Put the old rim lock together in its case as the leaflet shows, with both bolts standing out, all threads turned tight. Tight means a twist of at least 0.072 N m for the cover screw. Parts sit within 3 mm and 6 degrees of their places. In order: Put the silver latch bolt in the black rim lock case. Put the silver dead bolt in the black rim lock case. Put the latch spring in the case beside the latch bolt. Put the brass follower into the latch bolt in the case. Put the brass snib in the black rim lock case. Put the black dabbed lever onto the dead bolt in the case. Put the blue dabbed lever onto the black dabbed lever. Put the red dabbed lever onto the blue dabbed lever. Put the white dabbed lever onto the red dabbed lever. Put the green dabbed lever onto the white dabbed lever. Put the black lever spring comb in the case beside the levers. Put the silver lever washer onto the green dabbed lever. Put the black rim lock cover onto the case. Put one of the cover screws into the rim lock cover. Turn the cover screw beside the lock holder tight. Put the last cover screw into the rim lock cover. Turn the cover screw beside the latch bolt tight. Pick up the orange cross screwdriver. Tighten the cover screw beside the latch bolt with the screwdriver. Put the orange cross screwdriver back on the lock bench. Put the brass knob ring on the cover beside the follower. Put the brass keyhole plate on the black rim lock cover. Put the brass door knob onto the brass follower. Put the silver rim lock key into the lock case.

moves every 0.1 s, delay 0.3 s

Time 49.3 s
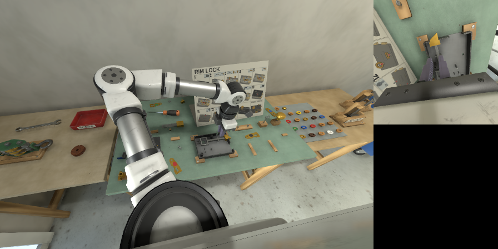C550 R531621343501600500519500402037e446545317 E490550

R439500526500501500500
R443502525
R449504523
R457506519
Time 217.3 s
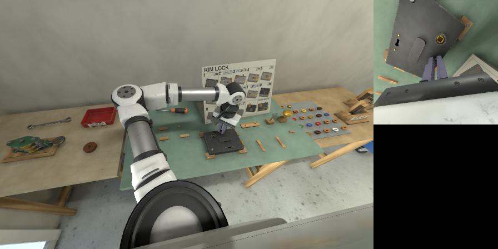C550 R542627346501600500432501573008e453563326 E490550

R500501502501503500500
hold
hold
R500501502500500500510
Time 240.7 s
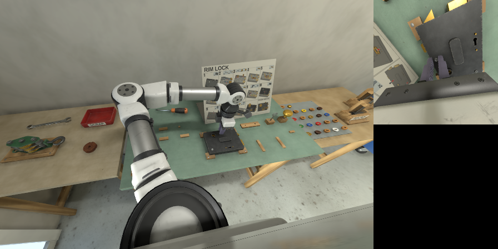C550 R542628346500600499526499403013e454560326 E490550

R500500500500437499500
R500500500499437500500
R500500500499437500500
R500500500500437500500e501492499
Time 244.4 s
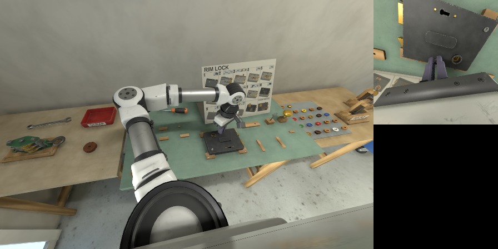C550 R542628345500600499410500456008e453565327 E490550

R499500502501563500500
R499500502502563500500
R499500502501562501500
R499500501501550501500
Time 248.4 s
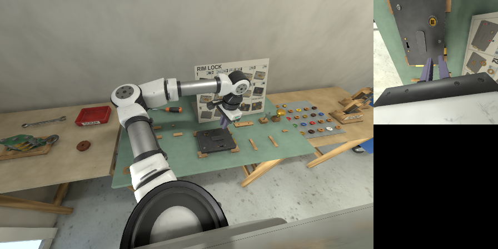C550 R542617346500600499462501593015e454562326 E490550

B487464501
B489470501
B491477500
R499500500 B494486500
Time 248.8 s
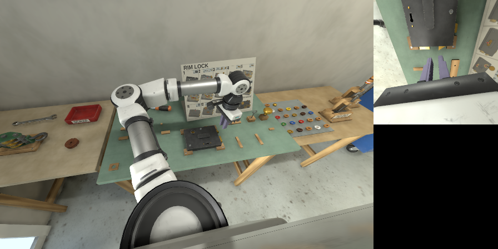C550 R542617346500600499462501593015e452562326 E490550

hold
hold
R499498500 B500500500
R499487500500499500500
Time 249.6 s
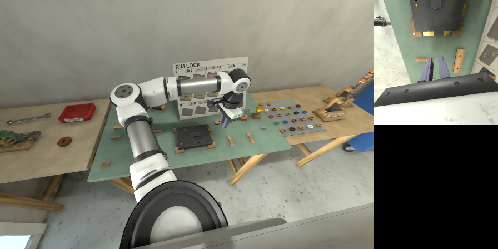C550 R541612346500600499461501592015e453560326 E490550

R464460514500468500500
R458472517499463500500
R457482517499462500500
R457491517500462500500
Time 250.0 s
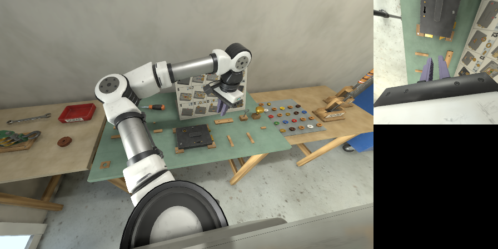C550 R531593350500600500435500576015e447550320 E490550

R457496517500462500500
R456498518500463500500
R456500518500463501500
R457500518500462501500e485491480
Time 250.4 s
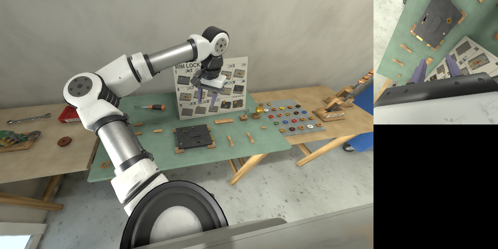C550 R512588357501600500404501526048e438546310 E490550

R457500518500462500500e487491481
R457500520500462500500
R456500522500462500500
R456500524500462500500
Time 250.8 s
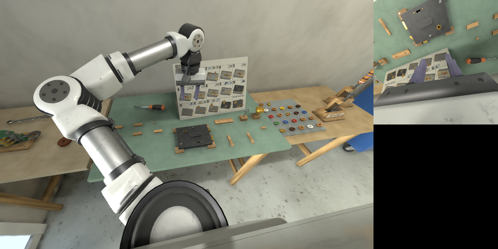C550 R496588364500600500402500481048e431543302 E490550

R455500526500462500500
R455500529500463500500
R455500533500463500500
R456504538500464500500
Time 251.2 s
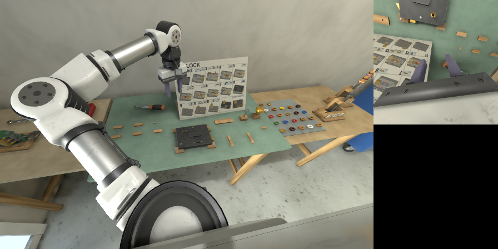C550 R478588373501600499425500433048e429541298 E490550

R458510540500466500500
R466521534501473501500
R476530525501481501500
R485536517501488501500
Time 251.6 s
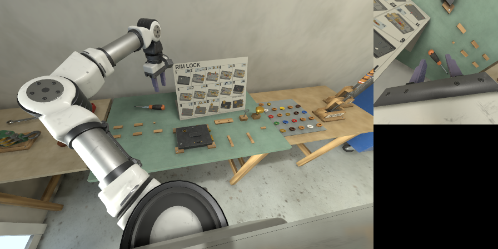C550 R460590387501600499467499406048e431542302 E490550

R490537512500492500500
R494537508500495500500
R496537505500497500500
R497537503
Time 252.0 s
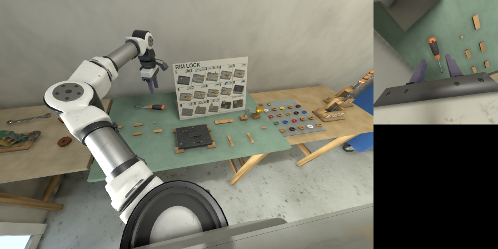C550 R452604395500600499489499401048e433549307 E490550

R498536502501499500500
R499530501
R500523500500499500500
R500513501
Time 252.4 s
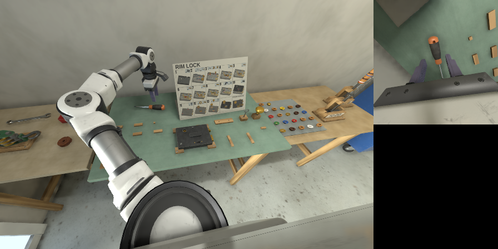C550 R451617396500600500491500400048e431556308 E490550

hold
hold
hold
hold
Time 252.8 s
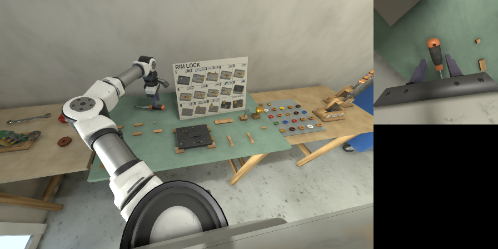C550 R451624396500600500492500400048e431560308 E490550

hold
R501509499500501500500
R502518499500502500500
R502524499
R501523500
R500518500
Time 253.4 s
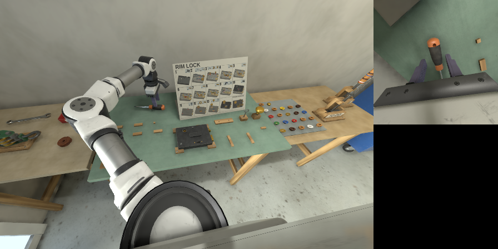C550 R451626396500600500491500400048e431561309 E490550

R500513500
hold
hold
hold
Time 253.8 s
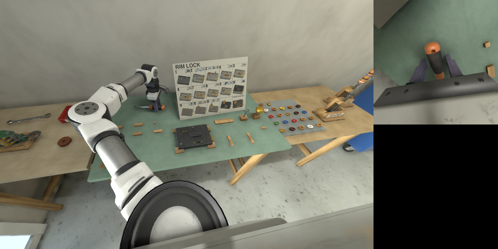C550 R451634396500600500490500401048e430565309 E490550

R500500500500500500460
R500500500500500500460
R500500500500500500460
hold
R500500500500500500463
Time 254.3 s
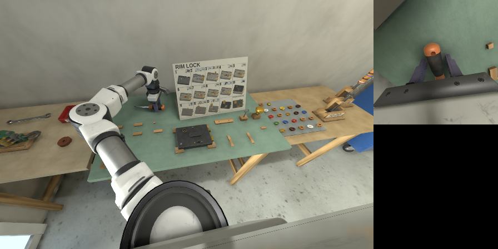C550 R451635396500600500490500401048e430565309 E490550

hold
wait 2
R500488500
R500474500
R500456500
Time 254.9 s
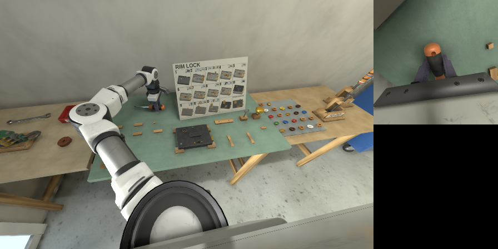C550 R451635396500600500490500401033e430565309 E490550

R501445499
R505437496500499497500
R511436491499497492500
R524443481498494482500
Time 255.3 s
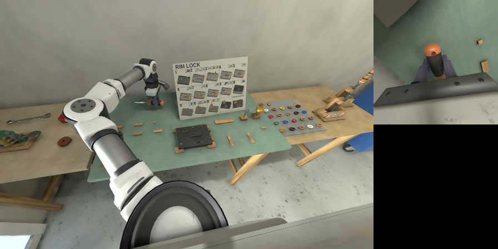C550 R452617396500600500490500401033e431558308 E490550

R536452473498492473500
R544464467499490466500e472509468
R547472465501488464500e467521463
R548478464502488463500e465535458
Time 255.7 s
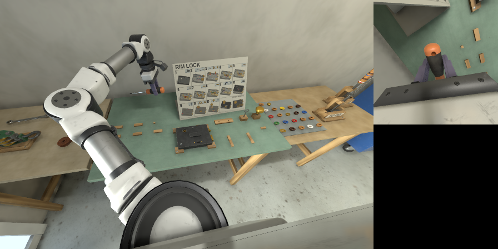C550 R460597390522598499497500400033e428551302 E490550

R548481465503488462500e467548456
R547484466505488462500e472555455
R546485467506488462500e478562453
R544486467508488464500e486568454
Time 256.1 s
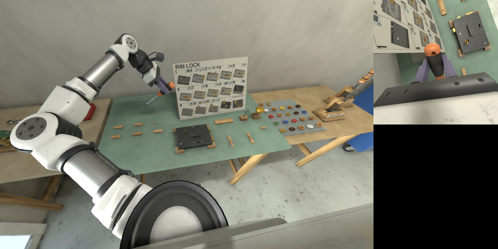C550 R480587376565576510514501401033e415563286 E490550

R541488468509488465500e495572456
R536492472509490469500
R530498476509491474500
R521505483507494482500
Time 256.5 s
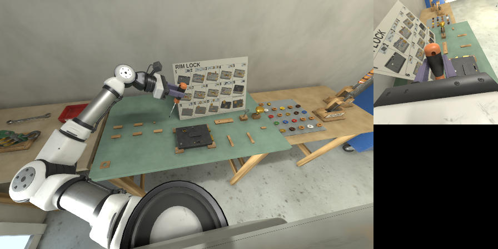C550 R497581363589535529531500405033e409588268 E490550

R512510490504496489500
R505509496
hold
hold
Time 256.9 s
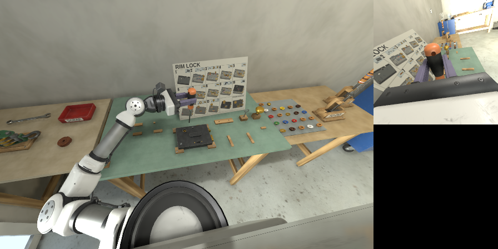C550 R506582356592506540540500408033e413609258 E490550

hold
R501502498
R503505496
R503507495500499499500
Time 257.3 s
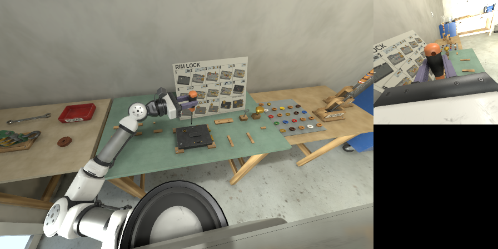C550 R507583356591506540540500408033e413610257 E490550

R503507495
R502507497
R501507499
R500507500
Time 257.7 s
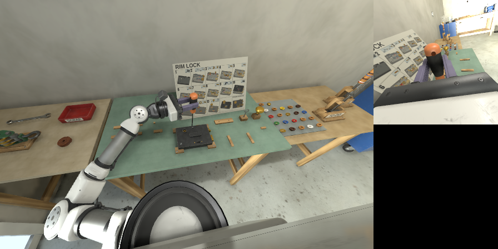C550 R508586354591505541541499409033e414612255 E490550

R500506500500501500500
R500505500500506501500
R500505500500511501500
R501505500500516501500
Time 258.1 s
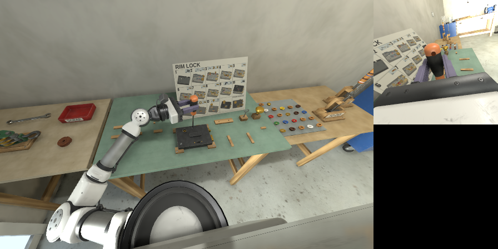C550 R508588354591504540540499409033e415614254 E490550

R501504499500518501500
R501504499500520501500
R501504499500520501500
R501504499500519501500
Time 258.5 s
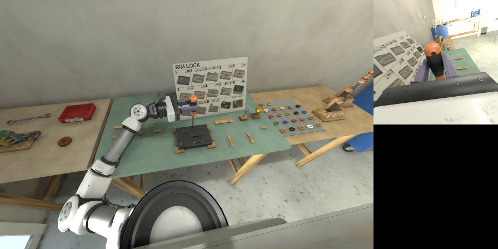C550 R508588353597504523523499403033e417616263 E490550

R501504498500518500500
R501503499500517500500
R501503499500513500500
R501502500500505501500
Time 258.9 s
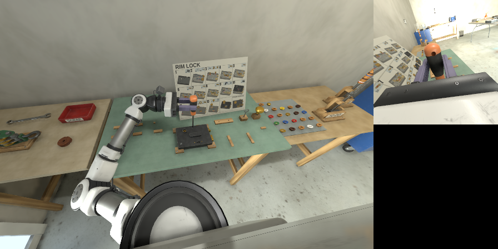C550 R508588353600504495495499400033e420615274 E490550

R501500500501497500500
R501498500
R501495500500498500500
R501492500
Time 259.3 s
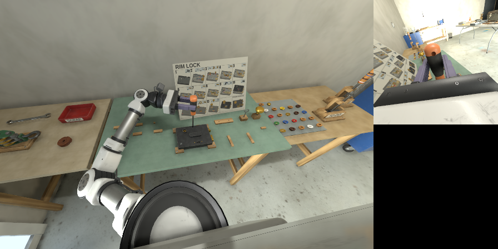C550 R508588352599505489489499401033e421614278 E490550

R500491500
R500492504
R501494508
R501497507
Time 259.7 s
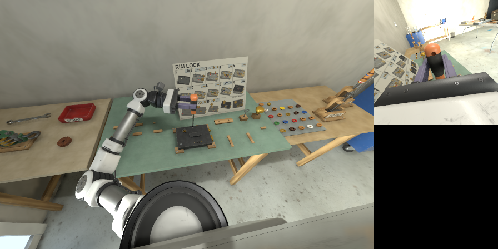C550 R509585352599505491491499400033e420613278 E490550

hold
hold
hold
Re494490497
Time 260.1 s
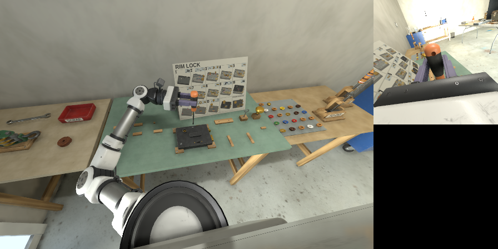C550 R509584355599505491491499400033e420612280 E490550

Re487475496
Re483464495
R500500500e484462495
Re487461497
R501500500e489461497
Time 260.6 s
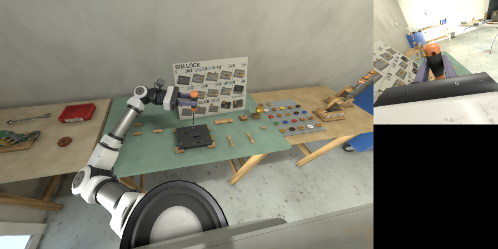C550 R509584355599505491491499400033e416603279 E490550

Re492459500
Re494460500
Re496461500
hold
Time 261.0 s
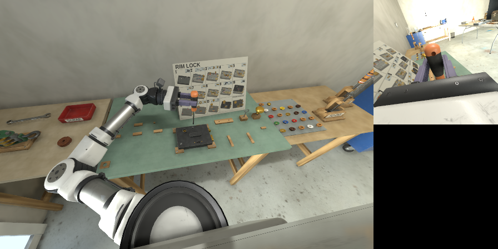C550 R509584355600505491491499400033e412588278 E490550

hold
R501500500e500493501
Re500492501
hold
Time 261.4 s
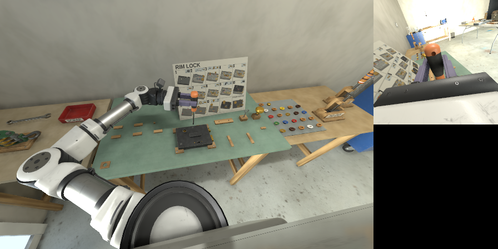C550 R509584355600505491492499400033e411578278 E490550

hold
R498493498
R496486493
R489487480
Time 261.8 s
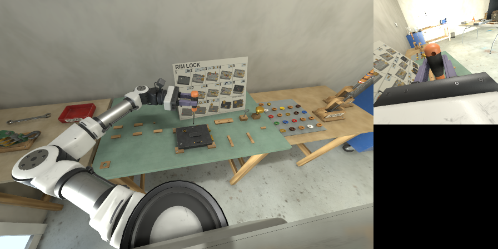C550 R509584355600505491491499400033e411576279 E490550

R482494467e488496463
R476499459e488498453
R475501457500500500500e490499451
R478504462e493501455
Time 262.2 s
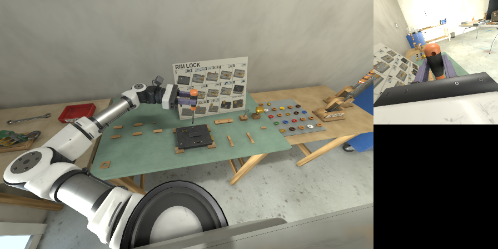C550 R505580347600505492492499400033e408574270 E490550

R482506469e496502464
R489509480e497502477
R494511489
R498508496
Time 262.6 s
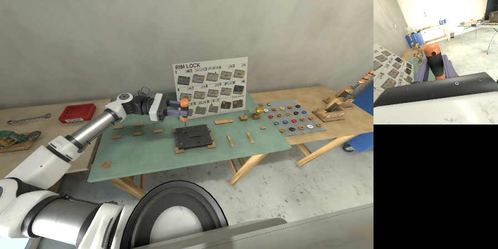C550 R496581332600505492492499400033e405574252 E490550

R499503499
hold
R500500500
hold
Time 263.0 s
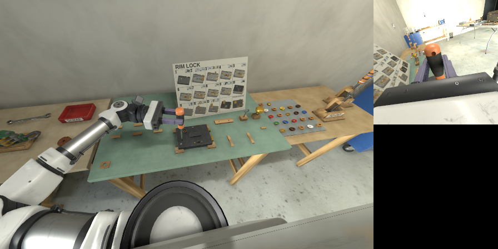C550 R495584329600504492492499400033e405575249 E490550

hold
R499502498500499500500
R499505495500498501500
R498506495
R499506496
R499506498
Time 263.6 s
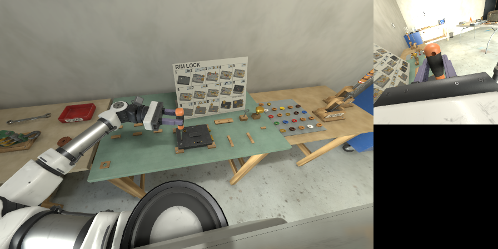C550 R494585328600505493493499400033e405575248 E490550

R500506499
R500506499
R500505500
R500505500501505500500
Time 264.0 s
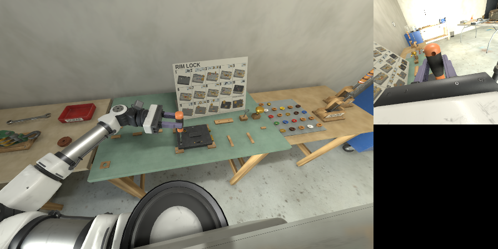C550 R494587327600505494494499400033e405576246 E490550

R500505500500511500500
R501505499500516501500e502499533
R500504499500518501500e504498538
R500504499501519501500e505500538
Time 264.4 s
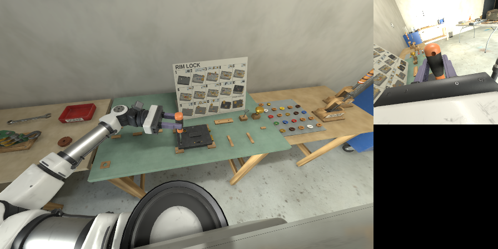C550 R494588327599505487487500401033e405577250 E490550

R500504499500519500500e507500539
R500504499501519500500
R500504499501519500500
R500504499501517500500
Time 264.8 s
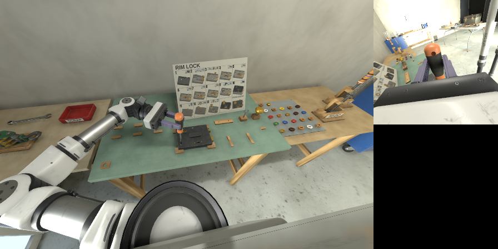C550 R494588327593505463463499407033e407577265 E490550

R500504499501513500500
R500502500501504500500
R501501501501497500500
R501498501501495500500
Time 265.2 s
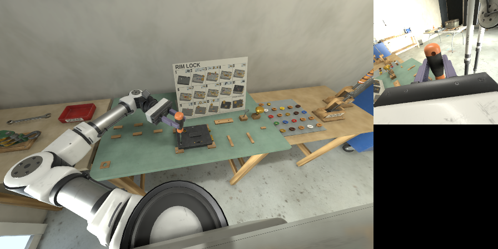C550 R494588326582505443443499418033e410577276 E490550

R500495500e497494496
R500492500
R501491501
R503493504
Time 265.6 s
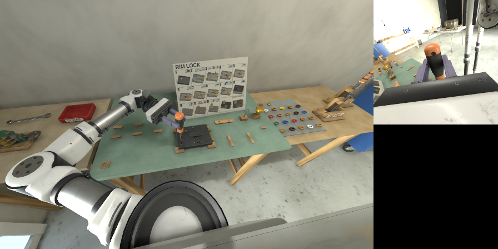C550 R494587326584506446446500416033e409576274 E490550

R504495507
R503497505
hold
R500500500
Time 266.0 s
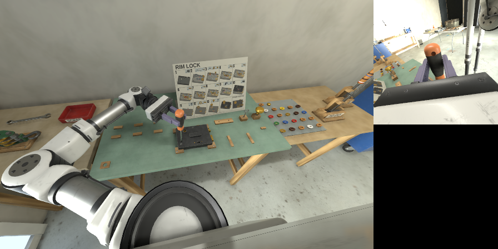C550 R495585327584506446446500416033e410575276 E490550

hold
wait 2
R500488501
R498479505501499503500e501484502
R488484522507496513500e504465506
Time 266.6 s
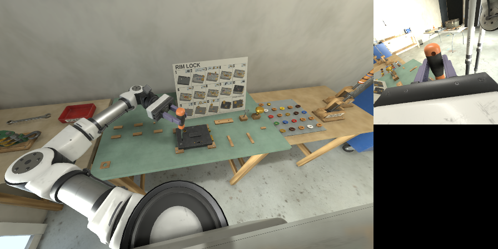C550 R495584328584506447446500416033e410575276 E490550

R478498542514492523500e508455510
R471509556517489530500e513452515
R468514559517488532500e516454517
R466517560516488534500e520455518
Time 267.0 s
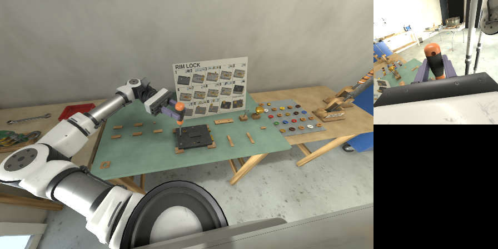C550 R492579334585518450450499414033e412563279 E490550

R465518560515488535500e522461520
R464519560513488536500e521476523
R463518560512488536500e520489527
R462521558510489536500e523491530
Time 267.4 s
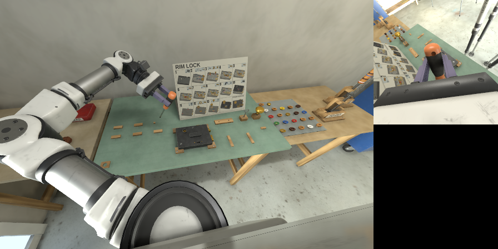C550 R478584357572563472464499407033e419546286 E490550

R464524555509490534500e523497531
R469525546507491529500e521499527
R475527536505492523500e518502523
R481530527503494518500
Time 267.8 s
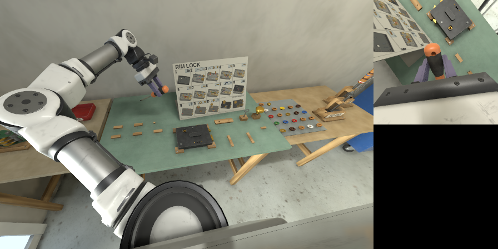C550 R463592380536593491478499402033e428543298 E490550

R486533520502496514500
R490537514502497510500
R494538508
R497539503500499502500
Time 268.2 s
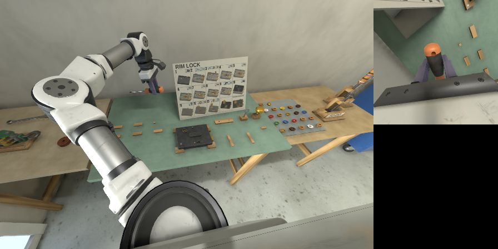C550 R453604394505600499489499401033e434544306 E490550

R499539501500500501500
R500539500
R500536500
R500528500
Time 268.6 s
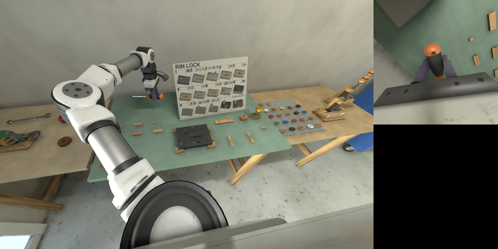C550 R452618396501600499490499400033e433551308 E490550

R501520500
R500513500
R500511500500500500515
R500507500
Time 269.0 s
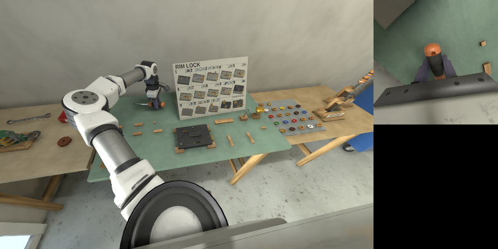C550 R452632396500600499490500401033e433556309 E490550

hold
hold
hold
hold
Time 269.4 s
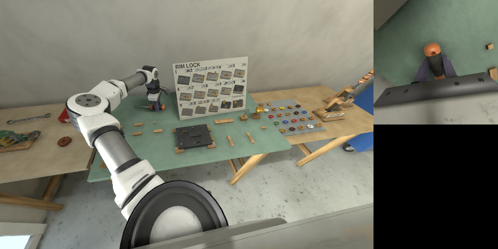C550 R452635396500600499490500401047e432558310 E490550

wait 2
R500489500
R500478500
R500469500
R501467499
R505461494
